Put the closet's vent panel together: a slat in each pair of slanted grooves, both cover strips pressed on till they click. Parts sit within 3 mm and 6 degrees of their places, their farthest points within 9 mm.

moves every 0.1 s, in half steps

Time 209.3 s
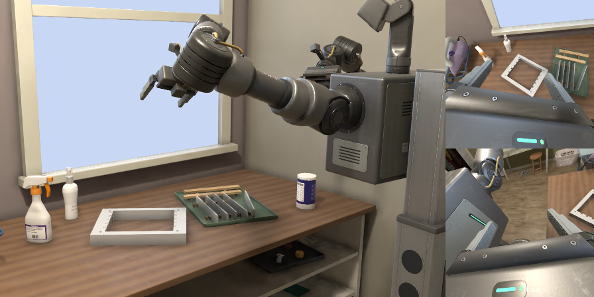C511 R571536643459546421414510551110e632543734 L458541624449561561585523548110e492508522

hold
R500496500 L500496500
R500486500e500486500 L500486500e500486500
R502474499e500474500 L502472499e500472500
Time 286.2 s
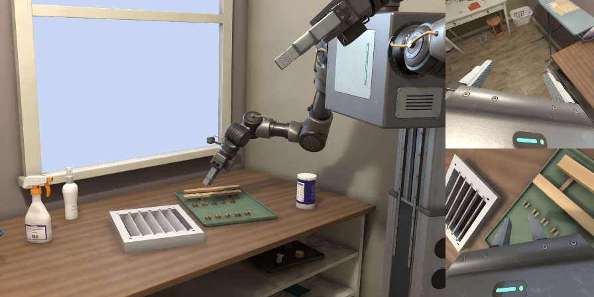C511 R489629717448585493520520596036e586579714 L527503454424561477489523597110e634470445

R526498563513466498500
R526500563513464498500
R525500561513464501500
R525502561513466501500
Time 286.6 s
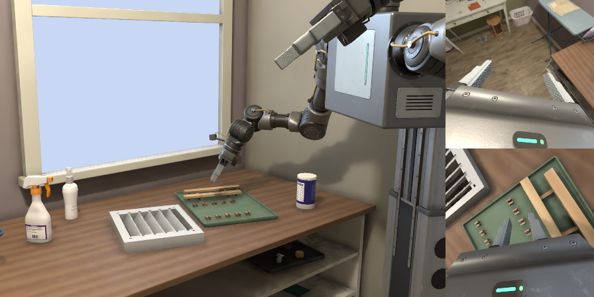C511 R494629731451586488494511599036e588570725 L527503454424561477489523597110e634470445

R523506560513466501500
R521512559512466503500e494468529
R507528547510472503500e483482515
R487550527508482501500
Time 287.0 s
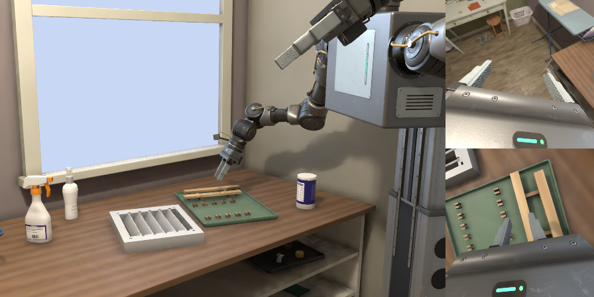C511 R498632743453587483471502596036e587564732 L527503454424561477489523597110e634470445

R476558508506490501500
R476550498
R484532495
R492516496
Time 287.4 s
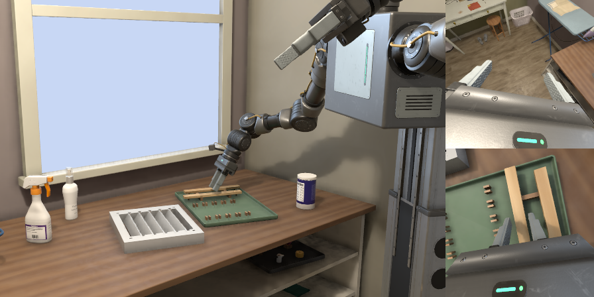C511 R494643743454587483466500594036e579565730 L527503454424561477489523597110e634470445

R498506497500500500500
R499502498
hold
hold
hold
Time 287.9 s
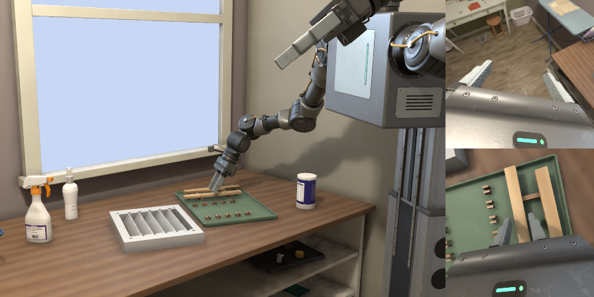C511 R493644743454587483466500594036e578565729 L527503454424561477489523597110e634470445

hold
hold
Re502478520
Re502462533
Re499456536
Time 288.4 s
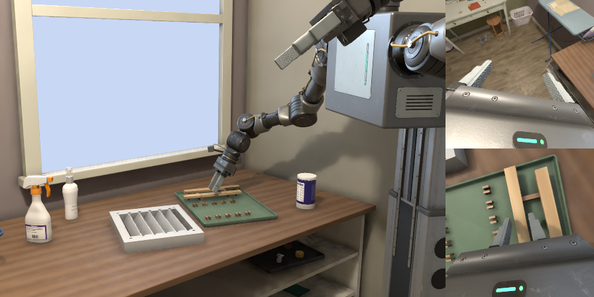C511 R493644743454587483466500594036e579561733 L527503454424561477489523597110e634470445

Re496458532
Re492458530
Re490458527
Re489456525
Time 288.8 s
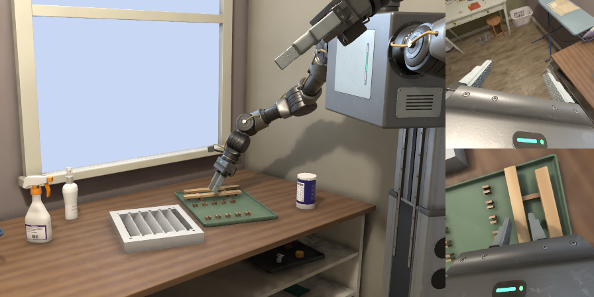C511 R493644743454587483466500594036e577552739 L527503454424561477489523597110e634470445

Re485456523
Re481460518
Re482462516
Re479468512
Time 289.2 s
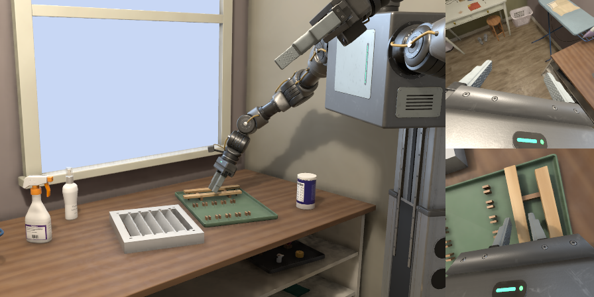C511 R493644743454587483466500594036e573544743 L527503454424561477489523597110e634470445

hold
hold
hold
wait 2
R496504498
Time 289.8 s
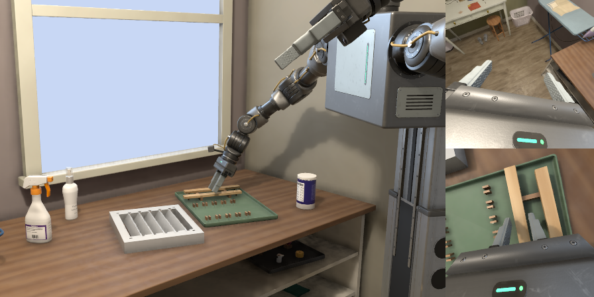C511 R493644743454587483466500594036e572542744 L527503454424561477489523597110e634470445

R495508496
R495510496
R496510498
R494508499
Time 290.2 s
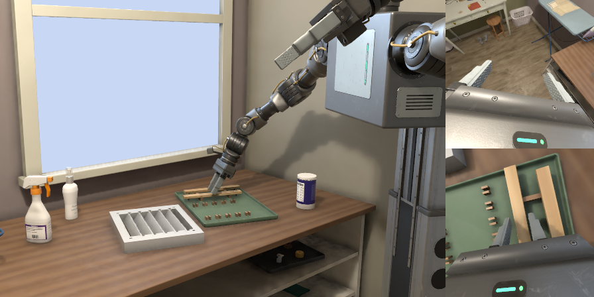C511 R492646742454587483466500594036e571544743 L527503454424561477489523597110e634470445

R494508499
R496506501
R497504500
hold
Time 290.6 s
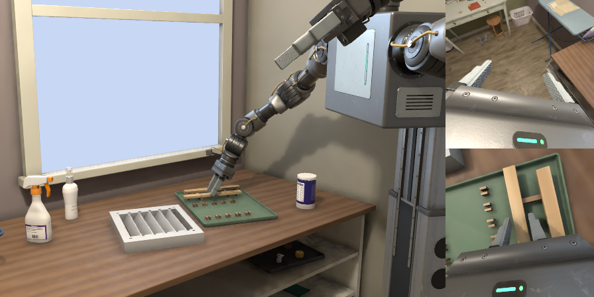C511 R491647742453587483466500594036e570545742 L527503454424561477489523597110e634470445

hold
hold
R500500500502500499464
hold
hold
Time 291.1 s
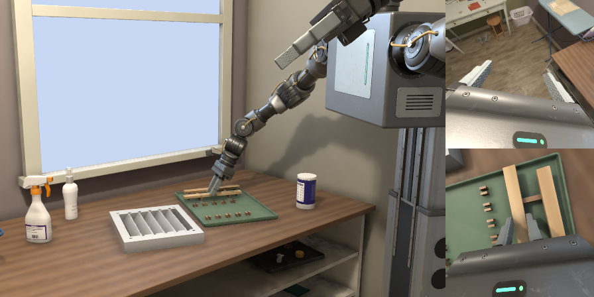C511 R491647742454587484466500594025e570545742 L527503454424561477489523597110e634470445

hold
R502498499
R502492499
R500478500
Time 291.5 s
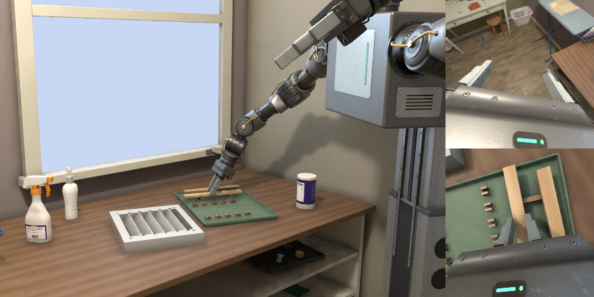C511 R491646742454587484466500594025e570545742 L527503454424561477489523597110e634470445

R500456500
R496436491
R489434468
R481444440
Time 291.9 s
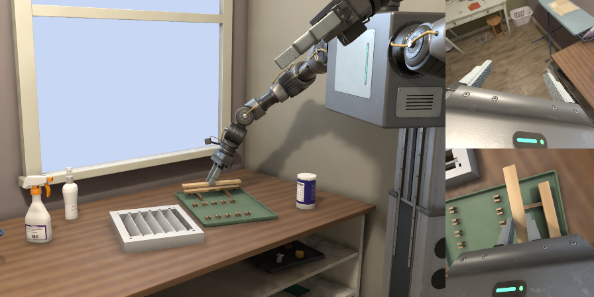C511 R490634738454587484466499594025e571535747 L527503454424561477489523597110e634470445

R473466416
R467484400498498501500
R465492394
R468494395
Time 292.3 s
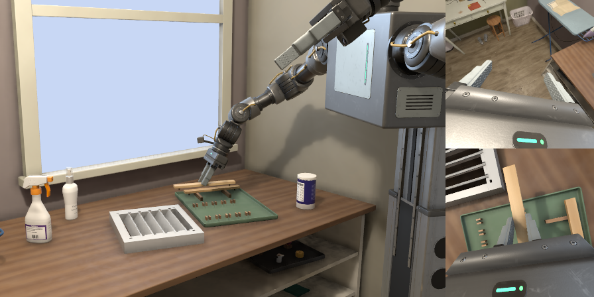C511 R483630717454587483466500594025e568538745 L527503454424561477489523597110e634470445

R467494393
R467494393
R465494394
R465496394
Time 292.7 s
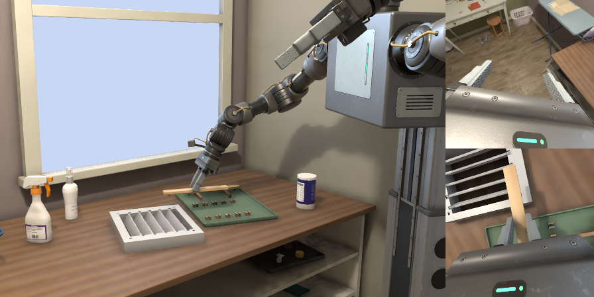C511 R476629694454587483466500594025e561549737 L527503454424561477489523597110e634470445

R467498396
R467498393
R468498395
R467500393e452548426
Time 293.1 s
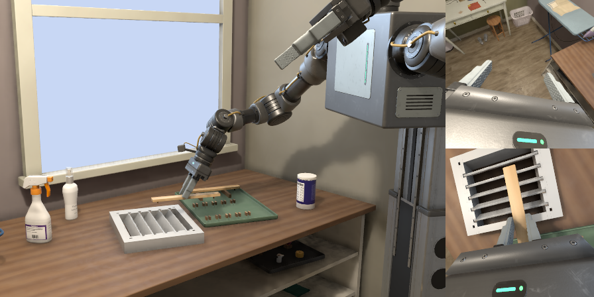C511 R469629671454587483466500594025e551559725 L527503454424561477489523597110e634470445

R465500394e451544422
R467500393500498500500e450538420
R467502396e451530419
R468504395e455524417
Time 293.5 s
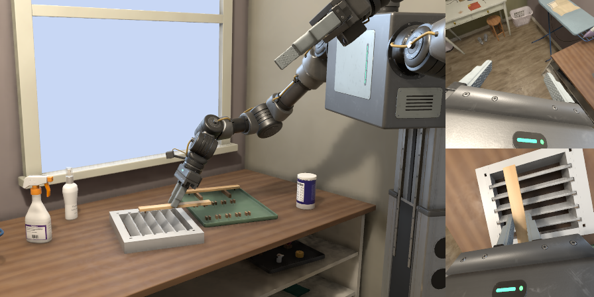C511 R461629649454587483465500594025e541567708 L527503454424561477489523597110e634470445

R467502396e455520414
R471508402e463516418
R476522419
R481532442
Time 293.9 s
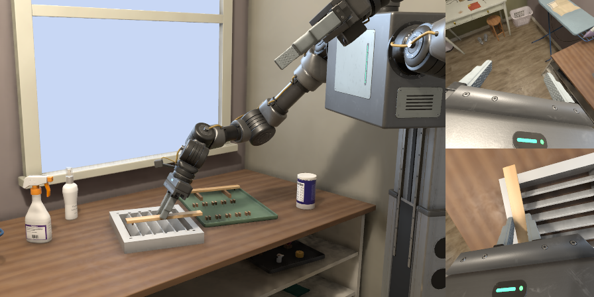C511 R456633629454587483465500594025e533571691 L527503454424561477489523597110e634470445

R490534473
R498526494
R503516500
R503508500
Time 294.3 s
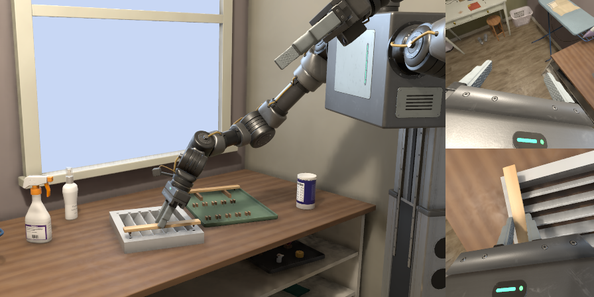C511 R455637627454587483465500594025e532572687 L527503454424561477489523597110e634470445

hold
R500500500
hold
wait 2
R500502500
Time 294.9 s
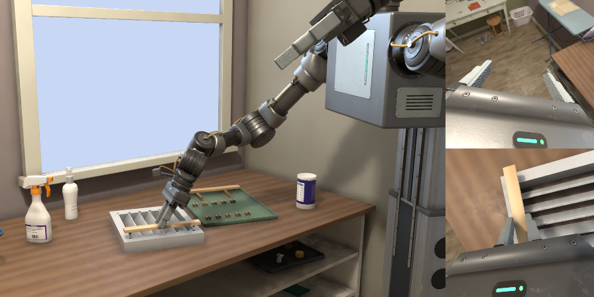C511 R455638627454587483465500594025e532572687 L527503454424561477489523597110e634470445

R502506499
R502508499
R502510499
R500510500
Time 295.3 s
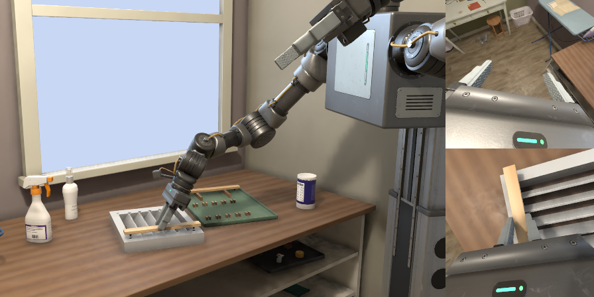C511 R455639627454587483465500594025e532572687 L527503454424561477489523597110e634470445

R501512502
R501510502500498500500
R500510500
R500508500500500500500
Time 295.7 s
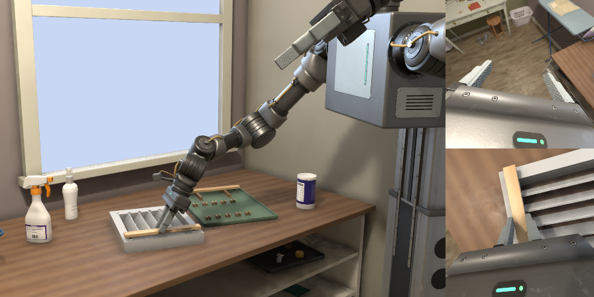C511 R455642627454587482464500593025e533572686 L527503454424561477489523597110e634470445

R500506500
R501504502
hold
hold
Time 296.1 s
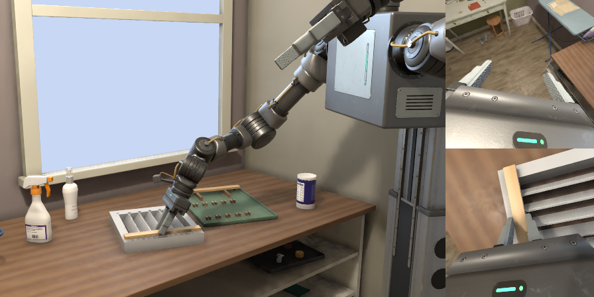C511 R455643627454587482464500593025e533572686 L527503454424561477489523597110e634470445

hold
R500504500
R500508500
R500512500
R500516500
R500520500
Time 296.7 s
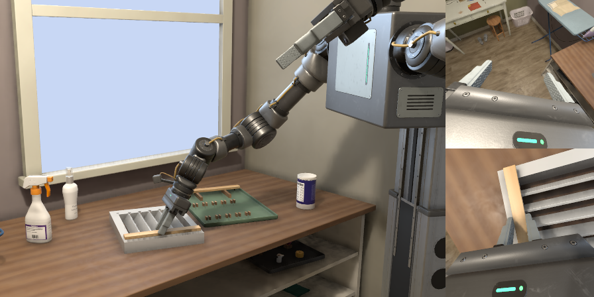C511 R455643627453587482464500593025e533572686 L528503454424561477489523597110e634470445

hold
R501522502
hold
hold
R501526502
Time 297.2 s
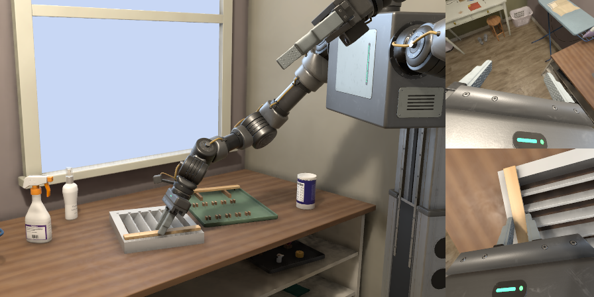C511 R455643627453586482465500594025e533572686 L528503454424561477489523597110e634470445

R501530502
R503530500
R503532500
hold
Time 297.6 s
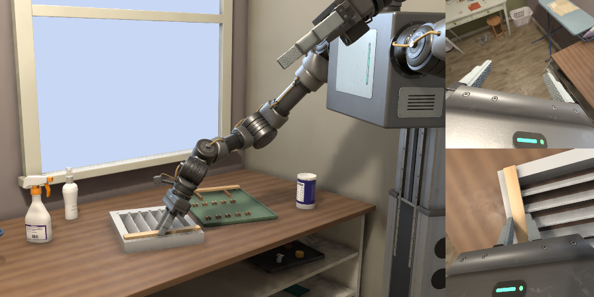C511 R455643627452586482464500593025e533573686 L528503454424561477489523597110e634470445

hold
R501516502500500497500
R501502502500500500510
R501500502
R500500500
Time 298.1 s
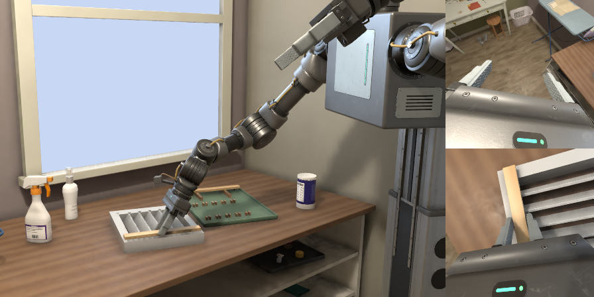C511 R455643627452586482465500593035e533573687 L527503454424561477489523597110e634470445

hold
R502498499
R503492500
R503486500
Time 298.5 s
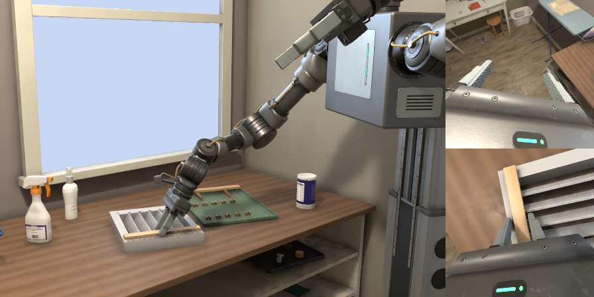C511 R455643627452586482464500593035e533573687 L527503454424561477489523597110e634470445

R504484502
R504484502
R502490503
hold
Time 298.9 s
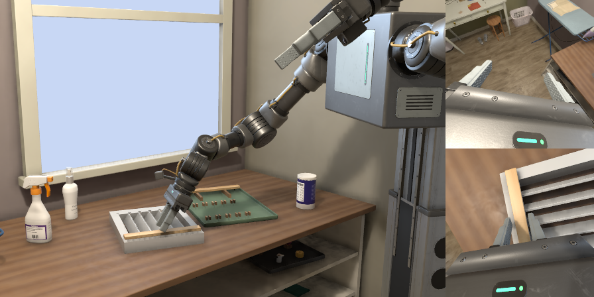C511 R456640627452586482464500593035e534572688 L527503454424561477489523597110e634470445

hold
R500502500500500500465
hold
hold
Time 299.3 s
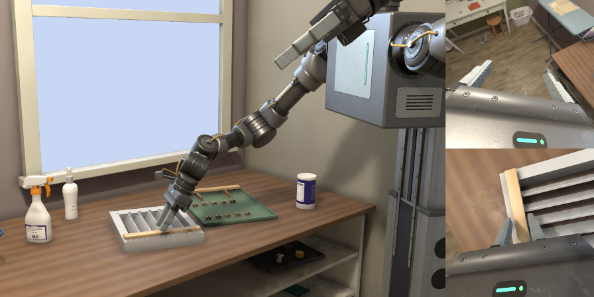C511 R456640627452586482464500593026e534572688 L527503454424561477489523597110e634470445

hold
hold
hold
hold
R500504500
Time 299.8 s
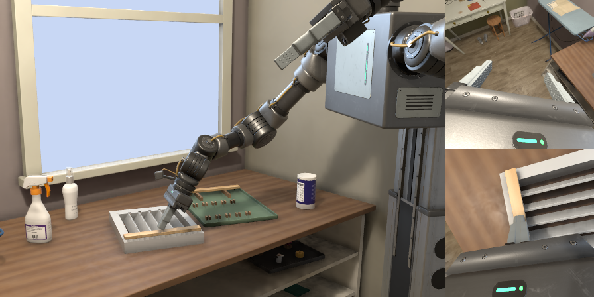C511 R456640627452586482464500593000e534572688 L527503454424561477489523597110e634470445

R500510500
R500514500
R500516500
R503524500
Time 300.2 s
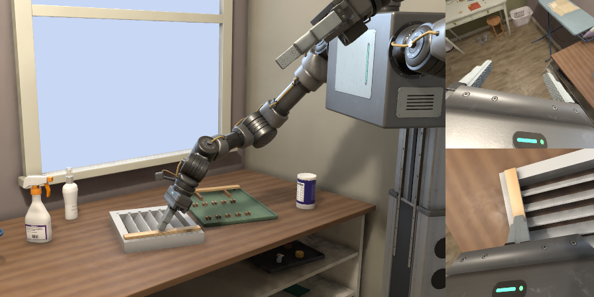C511 R456641627451585482465500593000e534572688 L528503454424561477489523597110e634470445

R503528500
R503532500
R503534500
R502534499501498494500 L493502500
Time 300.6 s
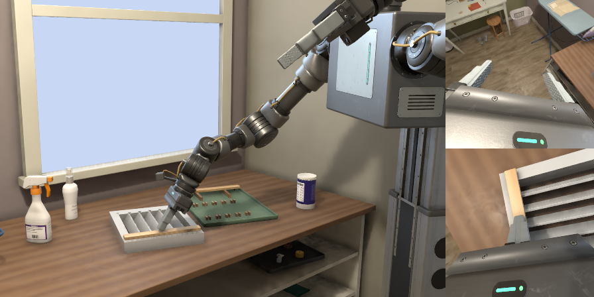C511 R456641627450585482465500594000e534572688 L528503454424561477489523597110e634470445

hold
hold
hold
R500516500500500497500e506508495
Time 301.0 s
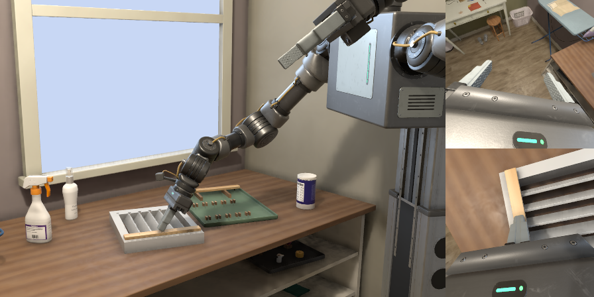C511 R456641627451585481464500593000e534572688 L529503454424561477489523597110e634471445

R500502500500500500500
R500494500 L491500501
R500484500
R501466502
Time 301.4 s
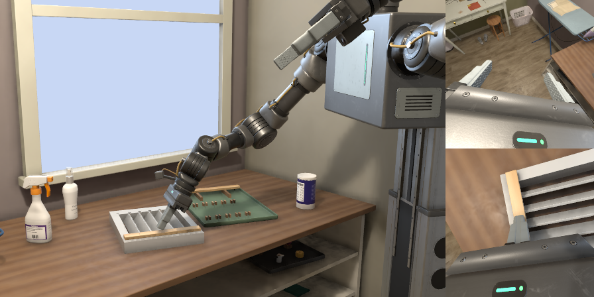C511 R456639627451585481464500593000e534573689 L527503454424561477489523597110e634470445

R504450505500500500536
R505444521
R513448542
R522466571
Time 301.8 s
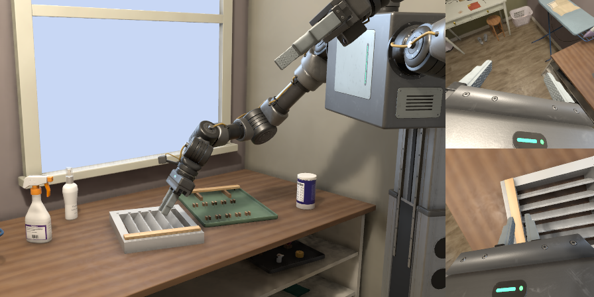C511 R458628634451585481464500593029e535570695 L527503454424561477489523597110e634470445

R528486591
R533496600e545482579
R534498601e548480576
R533498600
